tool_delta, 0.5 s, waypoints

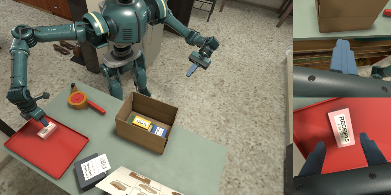R -486 785 441, 1 100 -1, 87 -2 -49, 59. L 266 646 678, -58 54 -62, -73 0 68, 0. Base. Camera 893, 4 79 62, 100 -6 0

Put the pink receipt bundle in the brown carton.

R497502571500500500500 L500500500500500500501 B500500500
